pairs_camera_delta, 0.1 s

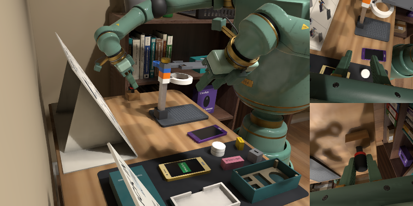R -86 -76 1036, 41 73 55, -39 -41 83, 23. L 136 -46 656, -32 44 84, 90 -12 41, 40. Base. Camera 432, 5 -91 -42

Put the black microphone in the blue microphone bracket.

R: position x=+0 y=-4 z=-2 grip=-7 | base forward=+0 left=+0 turn_left=+0.0
